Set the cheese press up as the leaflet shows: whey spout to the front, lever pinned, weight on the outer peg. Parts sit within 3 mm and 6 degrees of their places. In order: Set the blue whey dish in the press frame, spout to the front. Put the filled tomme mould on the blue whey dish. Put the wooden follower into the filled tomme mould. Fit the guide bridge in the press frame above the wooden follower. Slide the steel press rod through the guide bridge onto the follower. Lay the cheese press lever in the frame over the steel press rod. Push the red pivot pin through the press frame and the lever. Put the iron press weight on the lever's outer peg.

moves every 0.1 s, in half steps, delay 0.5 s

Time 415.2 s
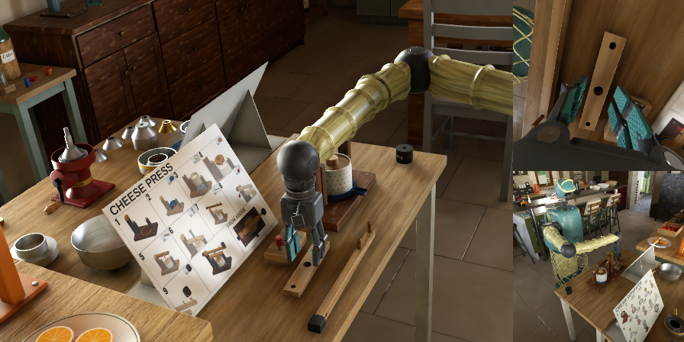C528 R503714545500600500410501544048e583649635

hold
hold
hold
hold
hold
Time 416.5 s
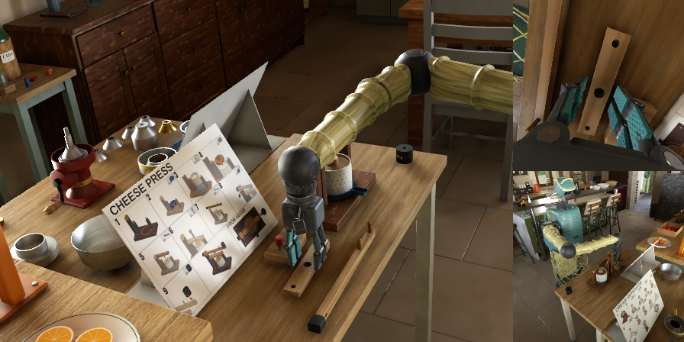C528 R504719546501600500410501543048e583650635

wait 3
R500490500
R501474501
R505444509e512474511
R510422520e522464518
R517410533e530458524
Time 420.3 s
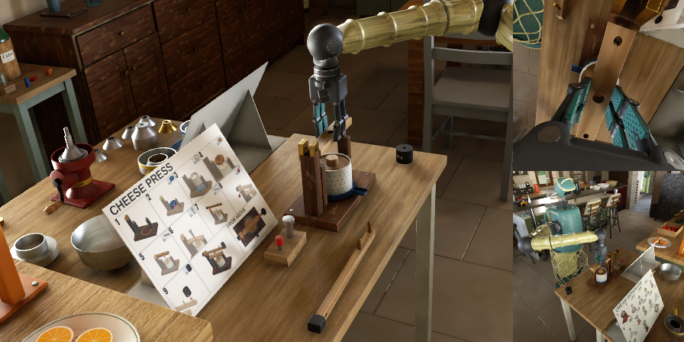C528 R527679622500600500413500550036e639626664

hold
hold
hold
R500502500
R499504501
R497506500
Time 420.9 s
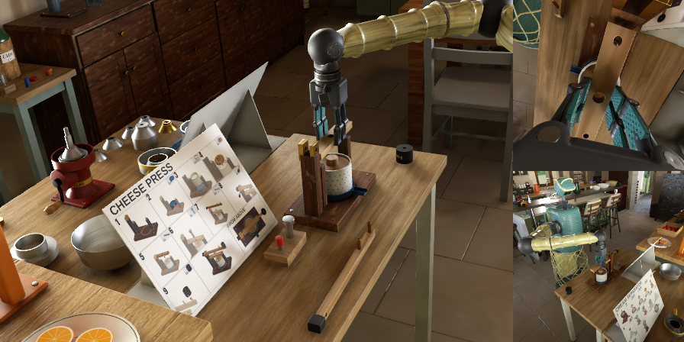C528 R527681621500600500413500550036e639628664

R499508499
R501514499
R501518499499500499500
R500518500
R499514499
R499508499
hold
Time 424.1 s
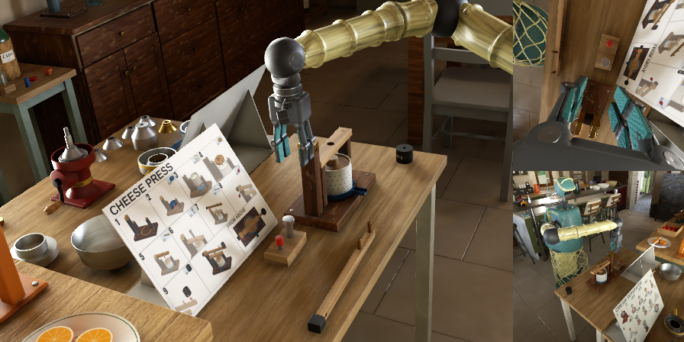C528 R500675578501600500413501550049e599621644

R496524496
R499510496
hold
hold
hold
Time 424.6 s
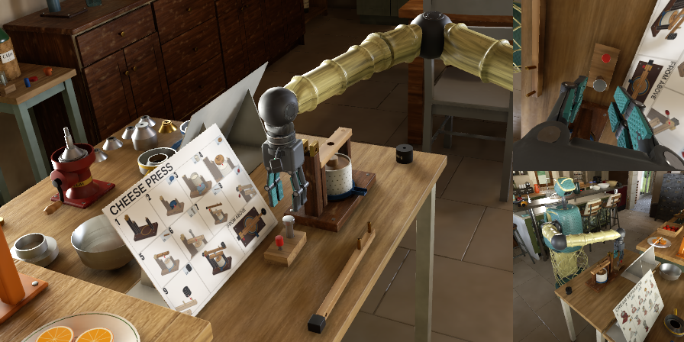C528 R496697572501600500413500550049e593631642

hold
R499512501
R500528503
R500536503
R500534500499500501467
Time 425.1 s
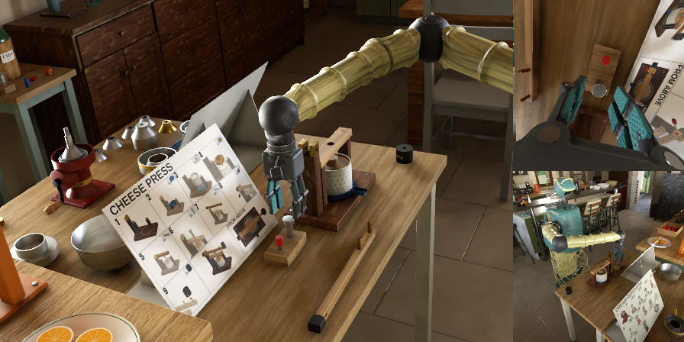C528 R495700571500600500413500550049e593631641

R501524499
R500512500
R500504500
hold
hold
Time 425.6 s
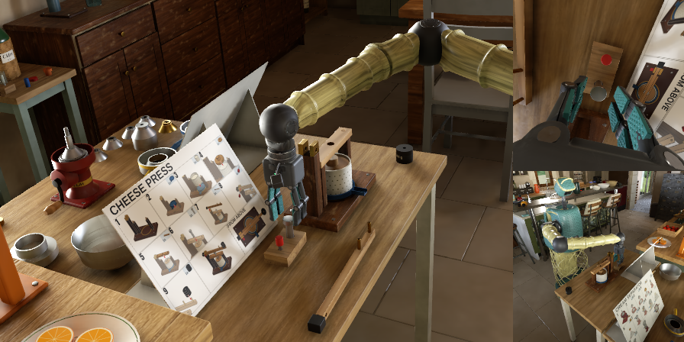C528 R495706572500600499413500550043e592635642

R500490500
R499474501e503490500
R499452501e500482497
R497438505e504474499
R492424524e508468500
R487416549
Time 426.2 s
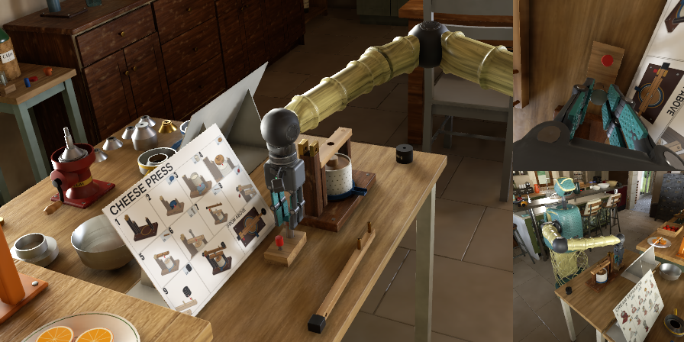C528 R495707572500600499413500550025e592635642

R486412569
R492418577
R501424582
R514428584
R535434584
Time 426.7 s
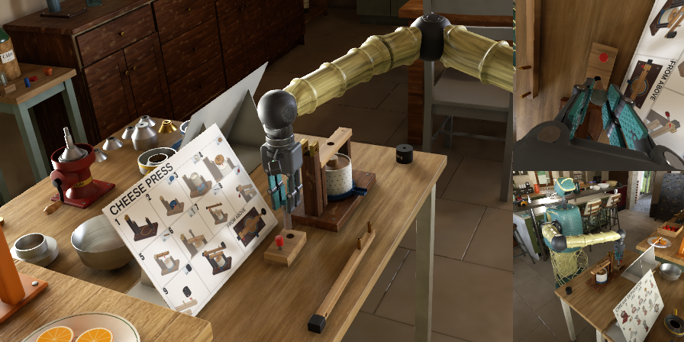C528 R494692576500600499413500550025e595628643

R552442579e566484535
R568450573e574490538
R580460565
R590468559
R595480552
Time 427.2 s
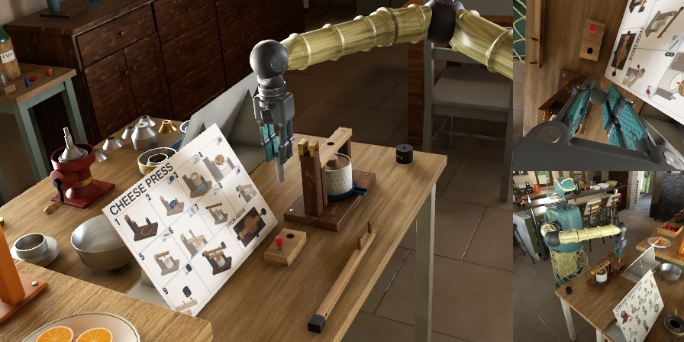C528 R494673595500600499413500550025e603621646

R584504540
R565522528500498497500
R536528513
R514524504
R501516499e501514504
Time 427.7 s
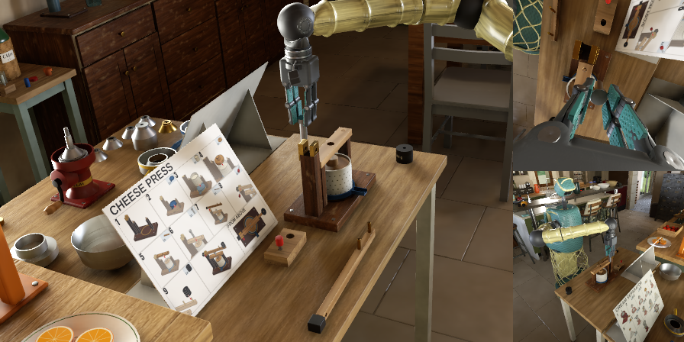C528 R515660616499600499413499550025e630617659

R499510499
hold
hold
hold
hold
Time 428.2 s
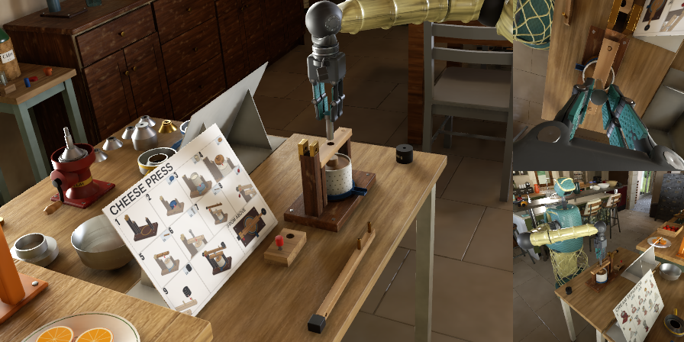C528 R527665622500600499413500549025e639620663

hold
R500498497
hold
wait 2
R501502499504500499500
R499504499506500497500
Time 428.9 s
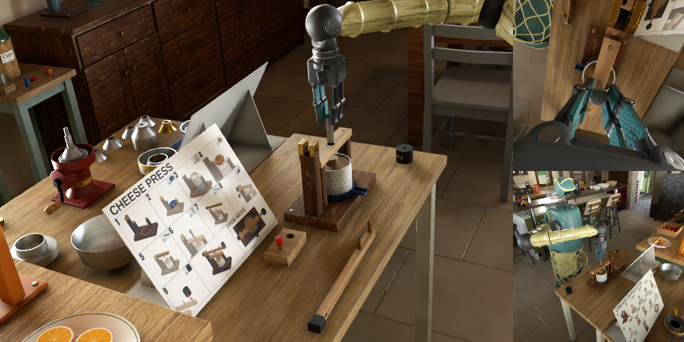C528 R527666622500600499413500549025e639621663

R499506499
R499508499501500499500
R501512499
R501516499
R500522500
R499526499
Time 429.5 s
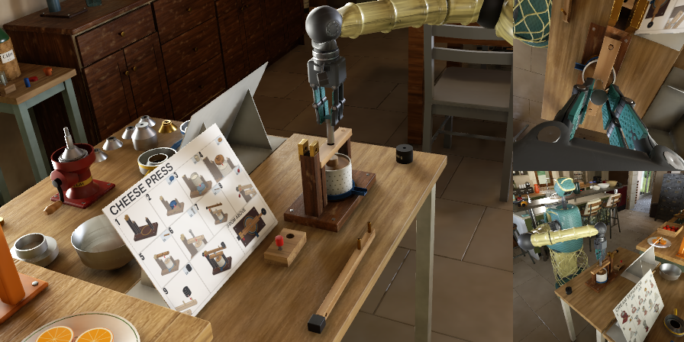C528 R527667621501600502413500549025e638621662

R499528499
R500526500
R501518499
R501510499
hold
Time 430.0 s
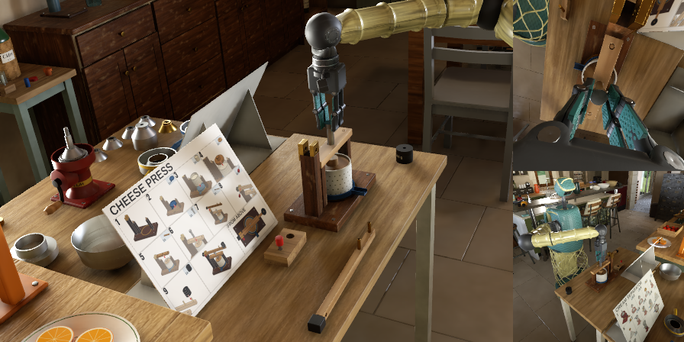C528 R527671621502600502413500549025e638622663

R499500499
hold
hold
R500500500500500500515
hold
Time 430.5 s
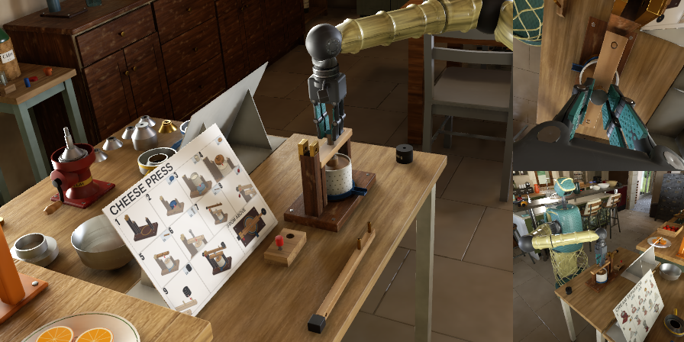C528 R527677621501600502413500549025e638625663

hold
hold
R499492499
R499480499
R502468496
R503460489
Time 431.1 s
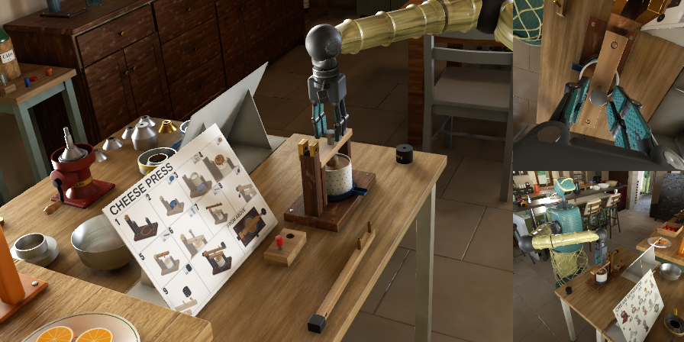C528 R527678621502600502413500549041e638625663

R509462471e500488497
R516472443499500501500
R518488419499498501500
R518506403
R510524397
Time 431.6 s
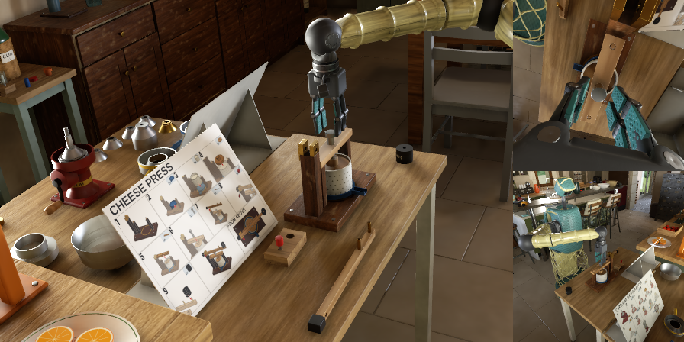C528 R527673621502600502413500549041e638623663

R503534398497498500500e457506488
R494542401e446514484
R489548405e440512481
R485550406e433514477
R482550406
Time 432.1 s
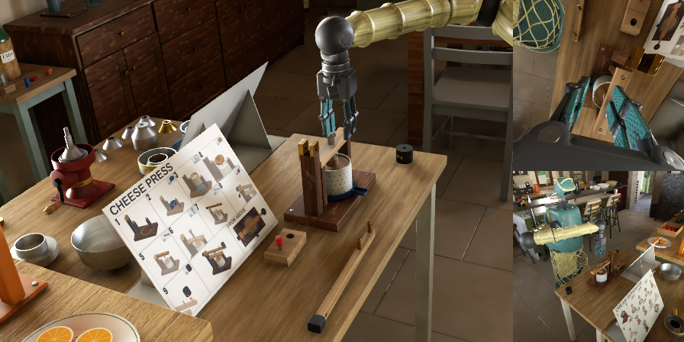C528 R531670599501600502413499549041e634619660

R481552407
R479552408497498500500
R479552408
R479552408499500501500e426524459
R478552407e425526455
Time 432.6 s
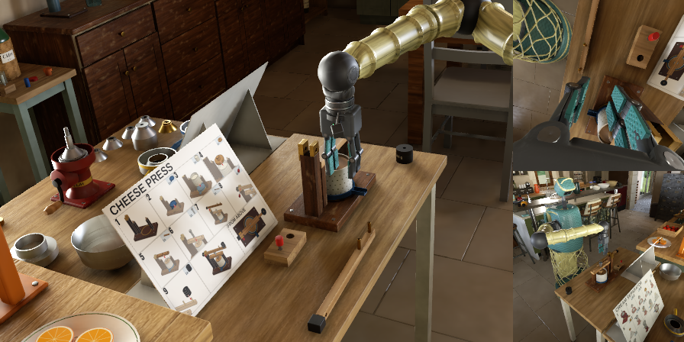C528 R529683573501600501412500548041e616622654

R478550410e426526451
R477552408
R478550410
R480546418
R484536434
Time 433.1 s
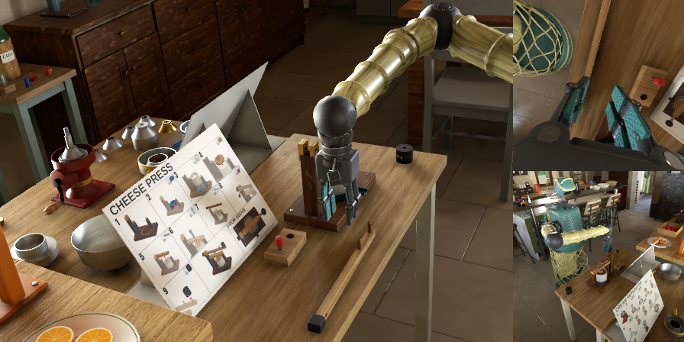C528 R523697548501600501412500547041e596627643

R487528450
R489522461499498501500
R493514474
hold
hold
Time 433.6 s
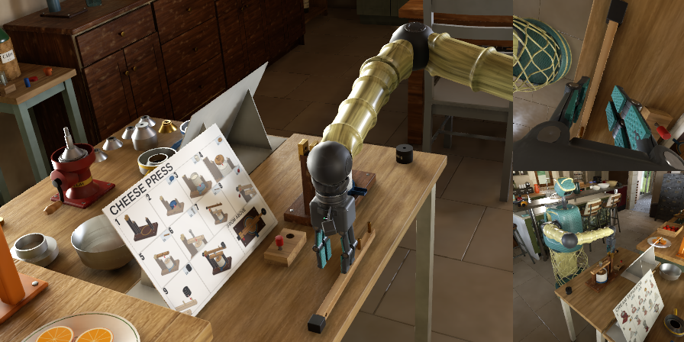C528 R518710526501600501412500547041e578632628

hold
R500500500
hold
hold
hold
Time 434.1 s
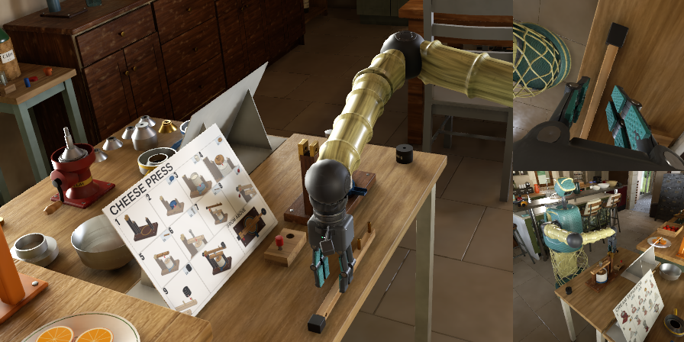C528 R516713520500600500411500546041e574634623

hold
hold
R501500501
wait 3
R499516501e499516501
R499532501e497528503
R499544501e497528503
R499542501500502500466
R501528499
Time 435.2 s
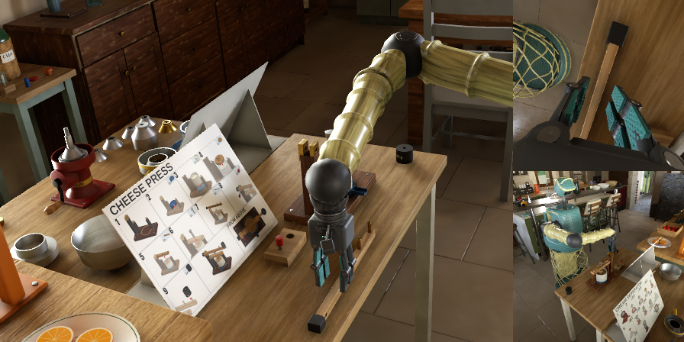C528 R516713520500600500411500546041e574634624

R500512500
hold
hold
hold
hold
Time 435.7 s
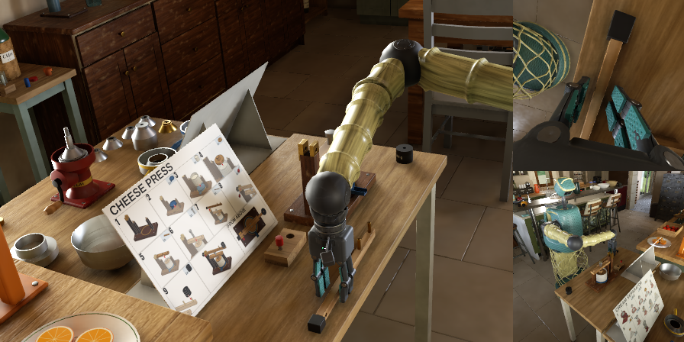C528 R516722521501600500412501547033e573640624

R500488500
R500472503
R501446513
R501424528
R504414550
R506416567e553464547
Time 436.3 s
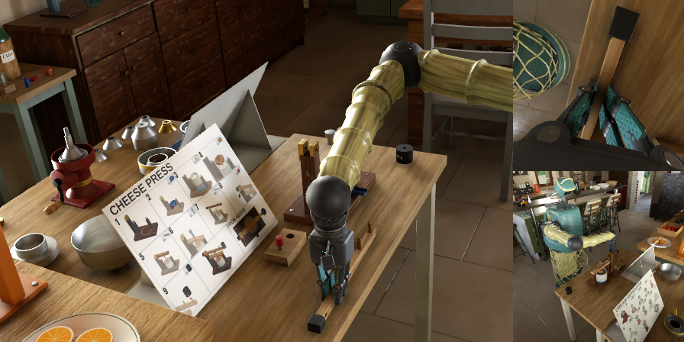C528 R516723520500600500412500547016e573640624

R506420578
R504424582500502500500
R505428587
R507430588
R507432591
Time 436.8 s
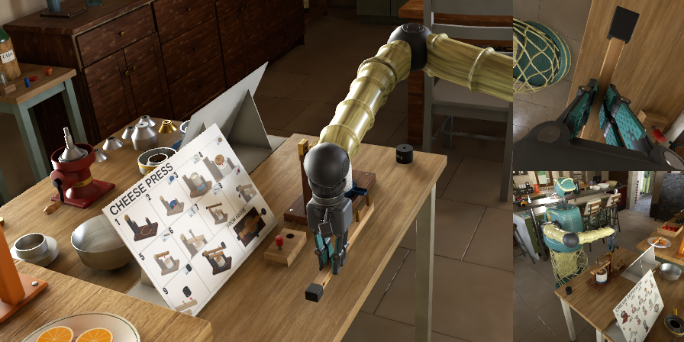C528 R517706529500600500412500547016e579631628

R507432591e566480540
R507438591e563486537
R505438592e562484533
R505438592e558484529
R506442594500502500500
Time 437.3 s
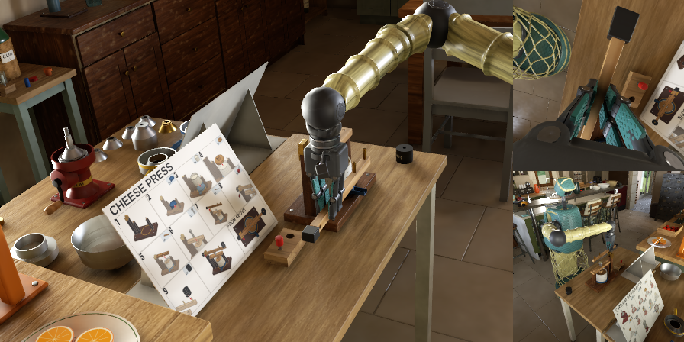C528 R518686552500600500412500548016e595622641

R505446598
R503448599
R502460598501502499500
R501474596e537508518
R498496582e532516517
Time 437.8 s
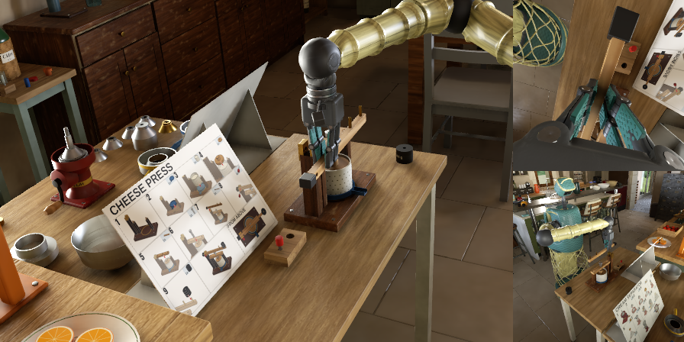C528 R520668579500600499412500548016e616617653

R498514561501502501500
R498522531
R498522510
R500516500
R500508500
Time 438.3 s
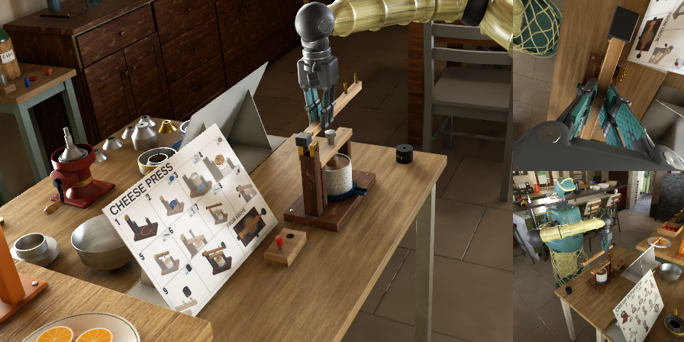C528 R520659603501600499413501549016e626616657

R500502500
hold
R500498497
hold
hold
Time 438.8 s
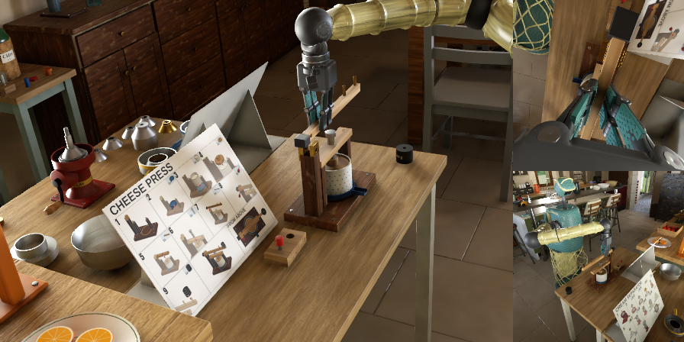C528 R520665610500600500413500550016e629620659

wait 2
R500502500499500499500
R497506500
R497508500
R497506500
R501504499
R503504497
R503512497
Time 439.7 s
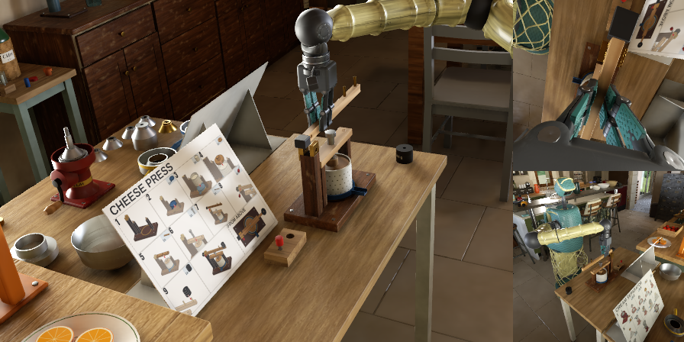C528 R520665610501600499413501550016e629620659

R500520500
R499522501
R500522500
R500520500
R500512500
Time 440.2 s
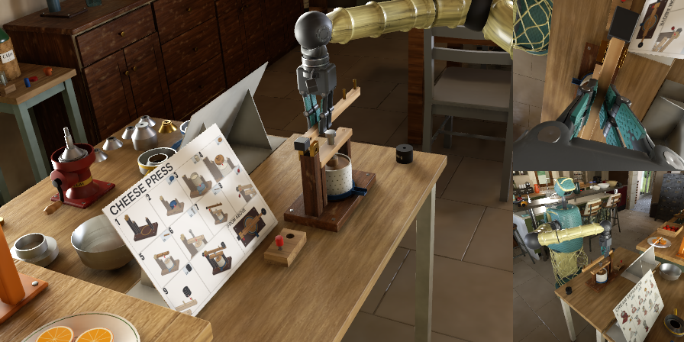C528 R520667610500600499413501550016e629621659

R501504499
R501500499500502500500
hold
R499500499
R499500499500500500513
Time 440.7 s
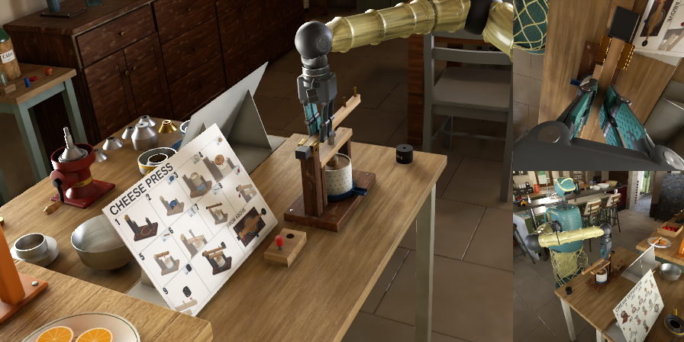C528 R520673610501600499413501550016e629623660

hold
hold
hold
R500498500
R500486500
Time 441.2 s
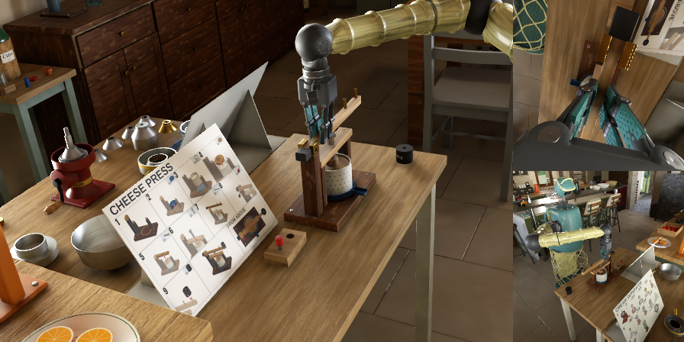C528 R520674610501600500414501550016e629623660

R500470500
R499458496501500499500
R492456488503502497500e481480488
R476458470510508493500e453468472
R460466450518514490511e422456452
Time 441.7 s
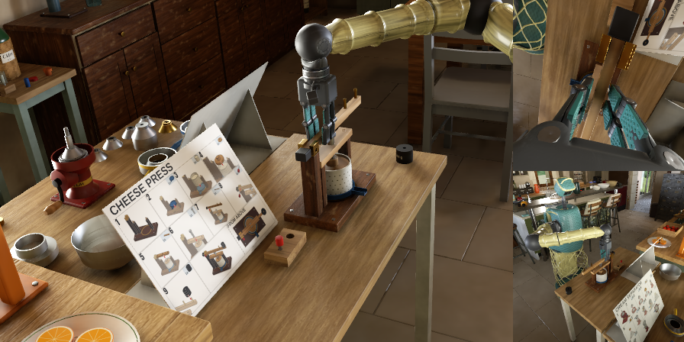C528 R520673610501600500414501550029e629623660

R444482426523518484500e399432427
R435500416526520482500e385422405
R437518414525522480500e378444397
R442536418525520480500e381472397
R449554422524520479500e388472388
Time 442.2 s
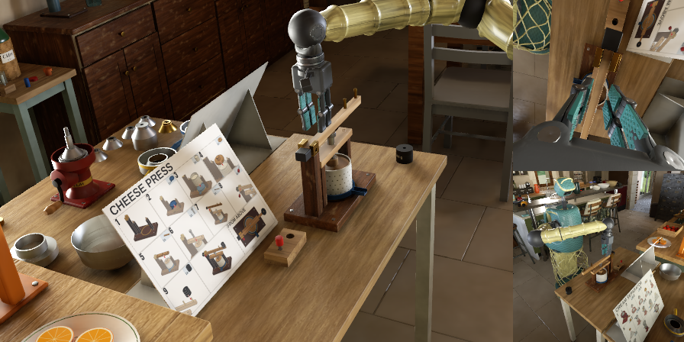C528 R517663606504600504416501554030e624617657

R454566425524520479500e393484384
R463572431521520478500e403492383
R468580437520520477500e407510385
R473584443520520477500e413516379
R479586446518518478500e423516376
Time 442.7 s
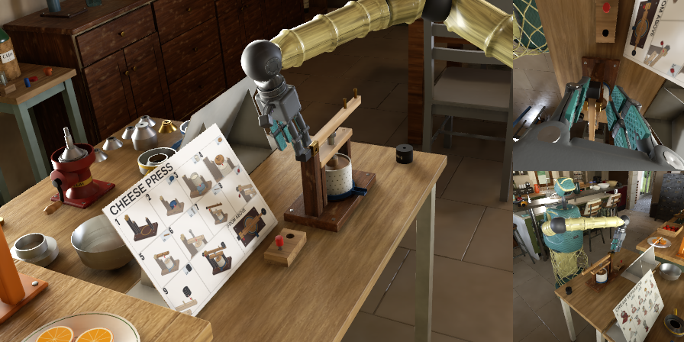C528 R501667584525594524428501569040e594603632

R485572457514514482500e439528402
R492556467509512486500
R495542480508508490500
R496528487506504495500
R498512489
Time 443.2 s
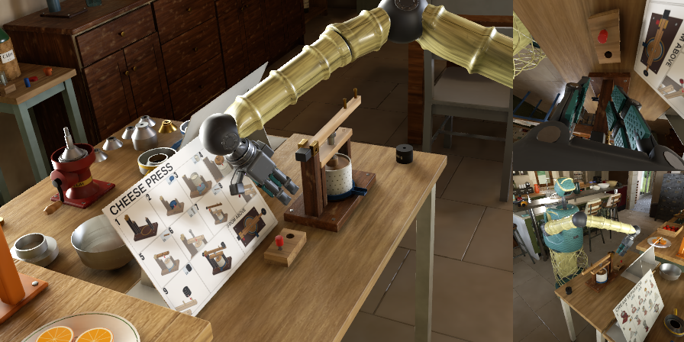C528 R491691566552578535444501583040e564604593

R500502494500500500500
hold
R500500503
hold
hold
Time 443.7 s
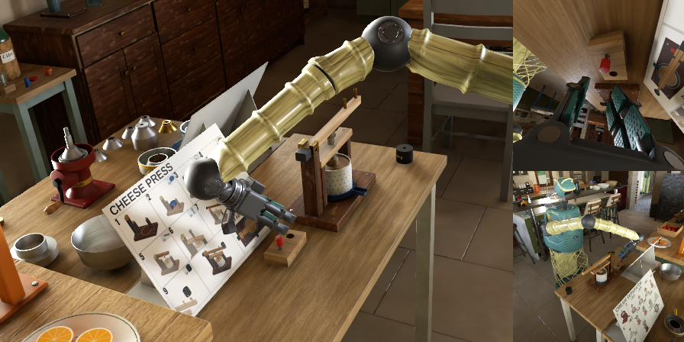C528 R490701560561570536450499587040e557612583

hold
R501514501
R501530501
R500538500
R500536500500500500468
R501526499
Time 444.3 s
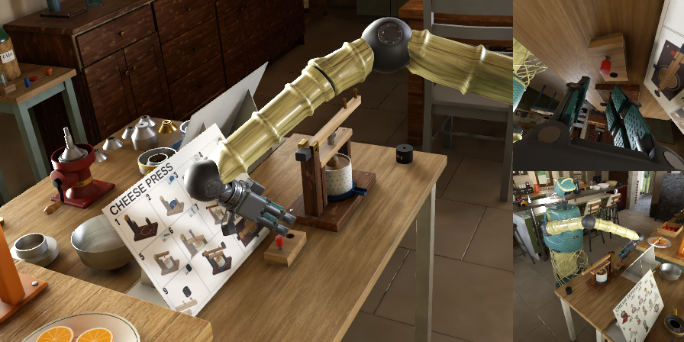C528 R490701560561571536450500586040e556612583

R500512500
R500502500
hold
hold
hold
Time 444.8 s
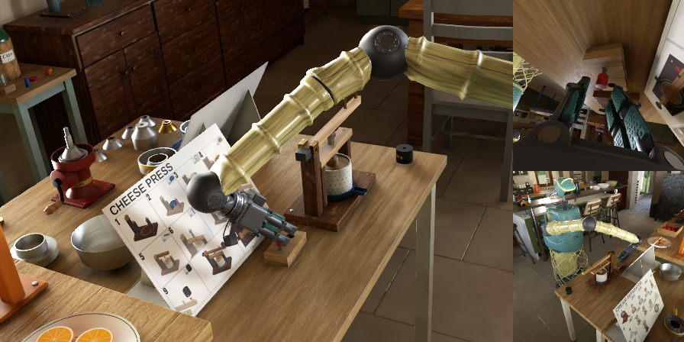C528 R490709560561571536450500586024e555618583

hold
R500486500
R500472500
R501456499499502501500
R506448500497504503500
R515446502494510511500
R528448504489516521500
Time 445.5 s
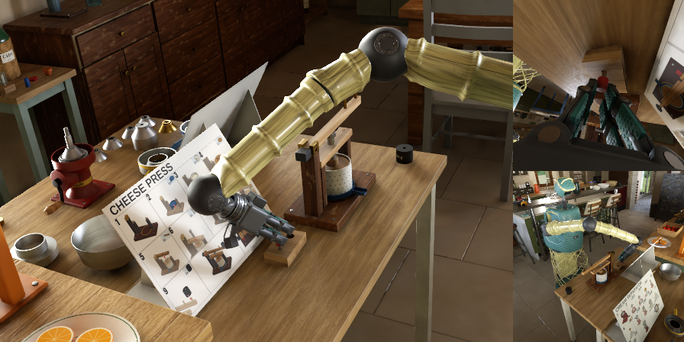C528 R490709560561571536450500586017e555618583

R538456506487520528500
R544466507486522529500
R545474505487522530500
R544478507489522529500
R545480508490522531500
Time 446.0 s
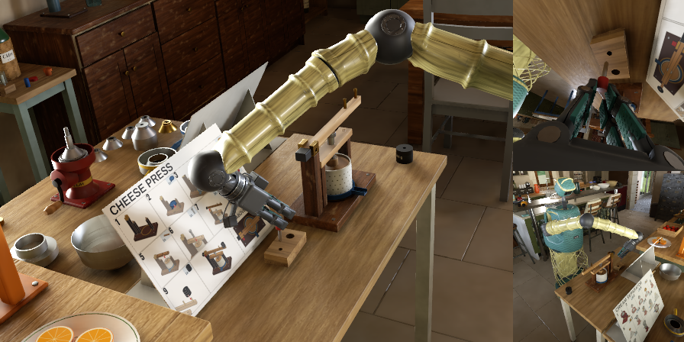C528 R493696561557577529455499590017e562606590

R545484511491522532500
R545484511491522532500
R543484509493522531500e588454553
R543486509494522532500
R543486509497522532500
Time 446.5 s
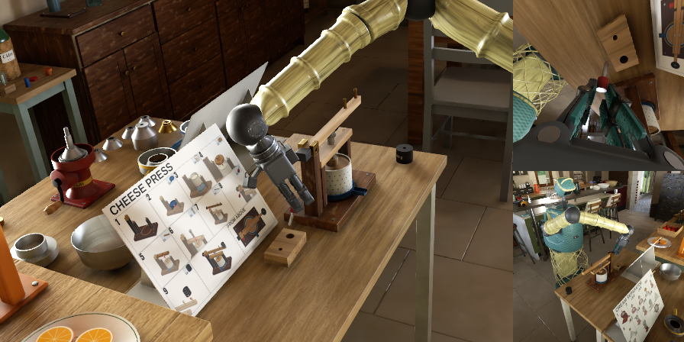C528 R504689562539591512472499596017e577593607

R543488512500522533500
R540488512500522533500
R538488512501522531500
R539486513501522531500
R537488515504522531500
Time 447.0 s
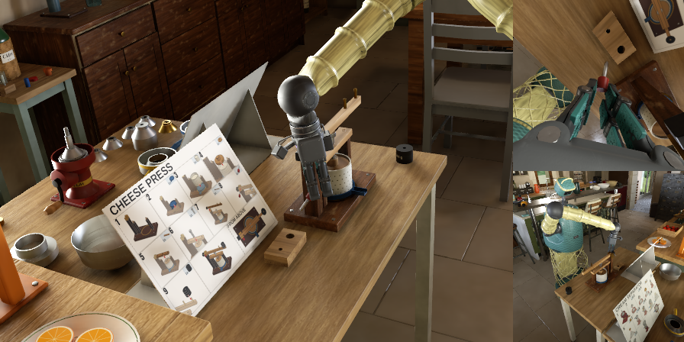C528 R516685565510599501493500600017e600581622

R535488515507522532500
R530488516508522530500
R529488517508522530500
R529490520510522532500e539454462
R526492523511522530500e528468472
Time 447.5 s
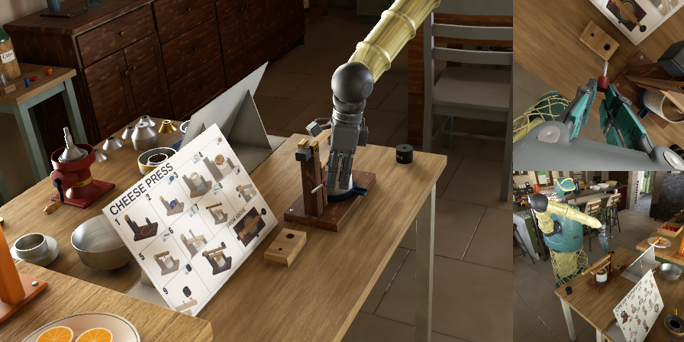C528 R526682569480598502513500599017e623569627

R517492525513522529500e516484485
R510492529514522528500e504498499
R500490533513520526500
R490492531512516522500
R482496525508510515500
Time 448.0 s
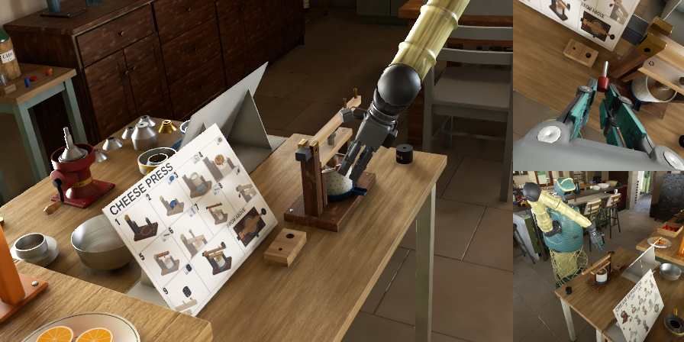C528 R535679575452586518535500594017e638553618

R479498516505506506500
R485498511
R493498504
hold
hold
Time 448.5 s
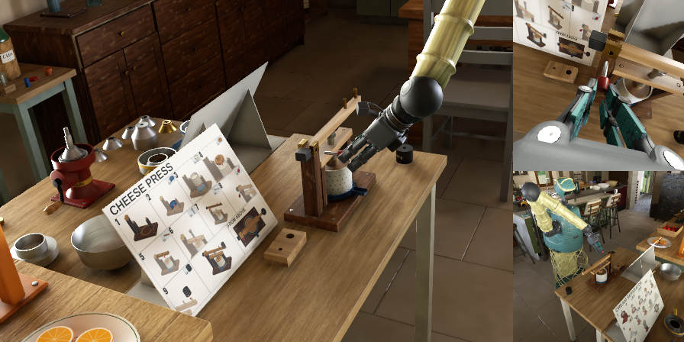C528 R534677582439571534549500587017e637555620

hold
hold
hold
R497502500
R493502501
R490502501500502500500
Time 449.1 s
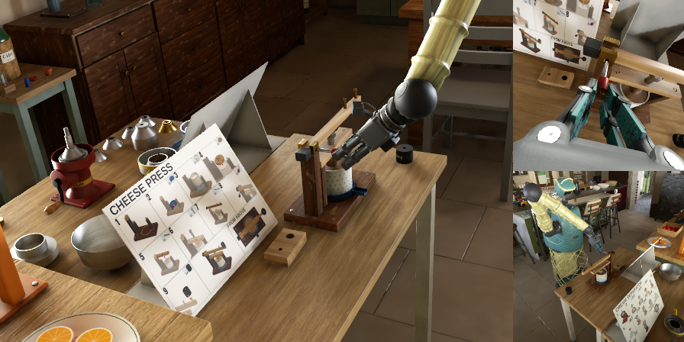C528 R532677584439571536550499586017e636555619

R491500502
R493500504
R491500505
hold
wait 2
R494500503
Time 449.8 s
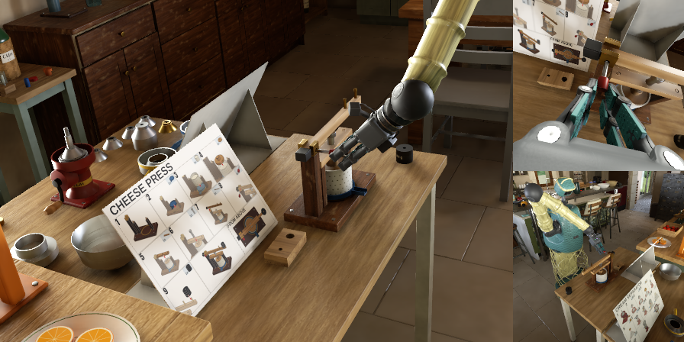C528 R531678584439571537551499586017e635556619

R487500506
R482500510
R481498512
R478498512
R480500510
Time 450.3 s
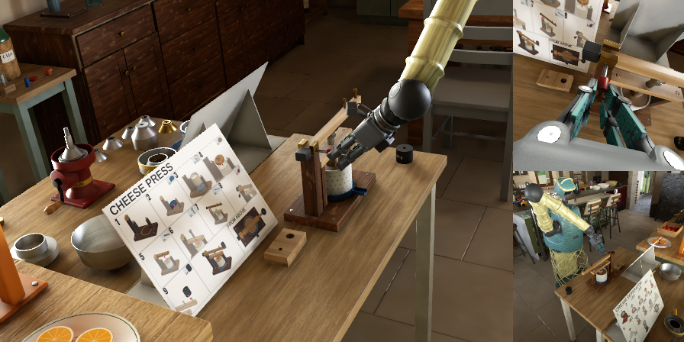C528 R530678585439571537551499586017e634556619

R485500508
R493500504
hold
R497500500
hold
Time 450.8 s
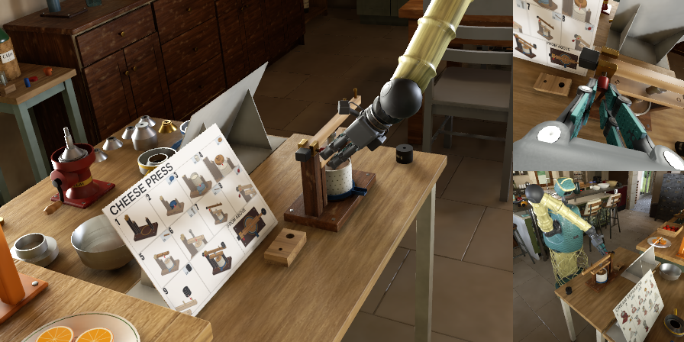C528 R525678588440571536551499586017e632557620

hold
R499500501500500500514
hold
hold
hold
R506498495
